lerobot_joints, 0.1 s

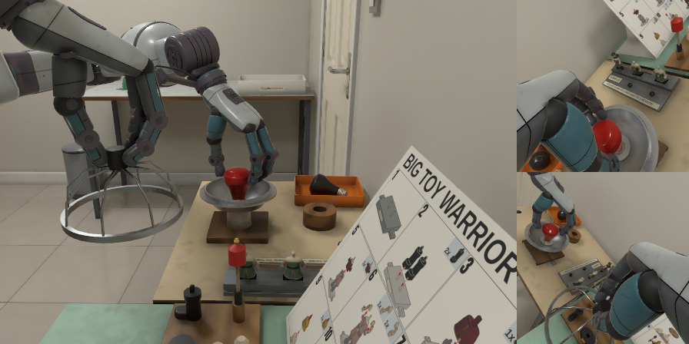R joints 144 34 -80 132 82 -76 63, 522 78 270, 0 0 -100, 76 65 1, 14, tips 21 40 153, 30 74 155, 6 73 155. L joints 144 95 -100 131 81 -62 23, 573 404 129, -1 -2 -100, -96 28 1, 60, tips 22 -18 154, 30 -98 155, 6 -98 154. Torso joints 283. Camera 803 -352 416, -23 91 -34, 97 24 -1
{"right_j1.pos": 144.2, "right_j2.pos": 34.3, "right_j3.pos": -80.4, "right_j4.pos": 132.2, "right_j5.pos": 81.7, "right_j6.pos": -75.8, "right_j7.pos": 62.9, "right_grip.pos": 11, "right_thumb_x.pos": 21.1, "right_thumb_y.pos": 39.5, "right_thumb_z.pos": 153.3, "right_index_x.pos": 29.8, "right_index_y.pos": 74.4, "right_index_z.pos": 154.8, "right_middle_x.pos": 5.8, "right_middle_y.pos": 72.8, "right_middle_z.pos": 154.7, "left_j1.pos": 143.5, "left_j2.pos": 94.7, "left_j3.pos": -100.5, "left_j4.pos": 130.8, "left_j5.pos": 80.7, "left_j6.pos": -61.8, "left_j7.pos": 23.4, "left_grip.pos": 50, "left_thumb_x.pos": 21.5, "left_thumb_y.pos": -18.0, "left_thumb_z.pos": 153.6, "left_index_x.pos": 30.1, "left_index_y.pos": -98.2, "left_index_z.pos": 154.9, "left_middle_x.pos": 6.2, "left_middle_y.pos": -98.3, "left_middle_z.pos": 154.3, "t1.pos": 282.6}

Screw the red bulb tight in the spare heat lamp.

{"right_j1.pos": 144.2, "right_j2.pos": 34.3, "right_j3.pos": -80.4, "right_j4.pos": 132.2, "right_j5.pos": 81.7, "right_j6.pos": -75.8, "right_j7.pos": 62.8, "right_grip.pos": 0, "right_thumb_x.pos": 22.7, "right_thumb_y.pos": 53.5, "right_thumb_z.pos": 149.3, "right_index_x.pos": 29.3, "right_index_y.pos": 64.1, "right_index_z.pos": 151.8, "right_middle_x.pos": 5.6, "right_middle_y.pos": 68.7, "right_middle_z.pos": 152.7, "left_j1.pos": 141.6, "left_j2.pos": 92.6, "left_j3.pos": -98.9, "left_j4.pos": 135.5, "left_j5.pos": 66.5, "left_j6.pos": -70.5, "left_j7.pos": 51.5, "left_grip.pos": 51, "left_thumb_x.pos": 21.5, "left_thumb_y.pos": -18.1, "left_thumb_z.pos": 153.6, "left_index_x.pos": 30.2, "left_index_y.pos": -98.7, "left_index_z.pos": 154.9, "left_middle_x.pos": 6.1, "left_middle_y.pos": -98.2, "left_middle_z.pos": 154.3, "t1.pos": 282.6}
